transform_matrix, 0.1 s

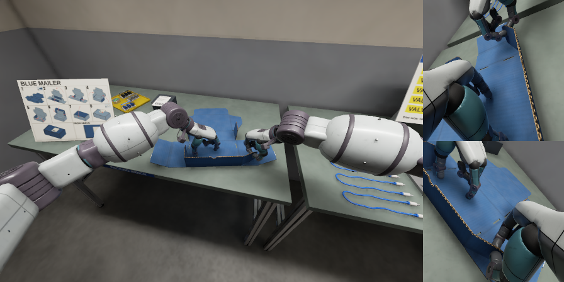R 661 -183 46, -5 -1 -100, 90 44 -5, 0, tips 23 44 133, 28 65 134, 8 56 78. L 710 25 22, 1 1 -100, -36 93 0, 51, tips 21 -9 153, 21 -107 154, 9 -54 91. Base. Camera 200 0 584, 72 0 -70, 0 -100 0
right matrix: -0.439 0.897 -0.046 0.661 0.898 0.439 -0.012 -0.183 0.009 -0.047 -0.999 0.046; gripper: 0.000; thumb: 0.023 0.044 0.133; index: 0.028 0.065 0.134; middle: 0.008 0.056 0.078
left matrix: -0.933 -0.359 0.012 0.710 -0.359 0.933 0.009 0.025 -0.014 0.004 -1.000 0.022; gripper: 0.051; thumb: 0.021 -0.009 0.153; index: 0.021 -0.107 0.154; middle: 0.009 -0.054 0.091
base: 0.000 0.000 0.000

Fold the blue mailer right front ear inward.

right matrix: -0.284 0.958 -0.048 0.654 0.959 0.284 -0.013 -0.186 0.001 -0.050 -0.999 0.043; thumb: 0.026 0.053 0.129; index: 0.029 0.057 0.129
left matrix: -0.934 -0.357 0.000 0.710 -0.357 0.934 0.026 0.027 -0.010 0.024 -1.000 0.004; index: 0.022 -0.106 0.154
